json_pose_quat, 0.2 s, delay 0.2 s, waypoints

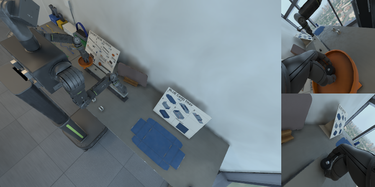R 403 -255 134, 0 -1 -100, 27 -96 1, 23, tips 4 22 102, 13 60 105, 2 55 104, -8 35 48, -18 35 43. L 412 246 139, 0 0 -100, 10 99 0, 27, tips 15 -19 104, 22 -58 105, 3 -59 105, -8 -35 47, -18 -35 42. Base. Camera -65 -666 1251, 44 21 -87, 62 -78 12
{"right": {"position": [0.403, -0.255, 0.134], "rotation": [0.004, 0.991, 0.134, 0.001], "gripper": 0.023, "thumb": [0.004, 0.022, 0.102], "index": [0.013, 0.060, 0.105], "middle": [0.002, 0.055, 0.104], "ring": [-0.008, 0.035, 0.048], "little": [-0.018, 0.035, 0.043]}, "left": {"position": [0.412, 0.246, 0.139], "rotation": [0.002, -0.052, -0.999, 0.002], "gripper": 0.027, "thumb": [0.015, -0.019, 0.104], "index": [0.022, -0.058, 0.105], "middle": [0.003, -0.059, 0.105], "ring": [-0.008, -0.035, 0.047], "little": [-0.018, -0.035, 0.042]}, "base": [0.000, 0.000, 0.000]}

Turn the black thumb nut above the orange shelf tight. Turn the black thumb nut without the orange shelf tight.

{"right": {"position": [0.403, -0.252, 0.134], "rotation": [0.001, 0.899, 0.438, 0.001], "gripper": 0.036, "thumb": [0.012, 0.015, 0.104], "index": [0.019, 0.064, 0.105], "middle": [0.005, 0.064, 0.104], "ring": [-0.008, 0.034, 0.053], "little": [-0.018, 0.033, 0.048]}, "left": {"position": [0.411, 0.244, 0.137], "rotation": [0.004, 0.397, -0.918, 0.000], "gripper": 0.038, "thumb": [0.012, -0.015, 0.104], "index": [0.019, -0.067, 0.105], "middle": [0.006, -0.065, 0.105], "ring": [-0.008, -0.034, 0.054], "little": [-0.017, -0.033, 0.049]}}
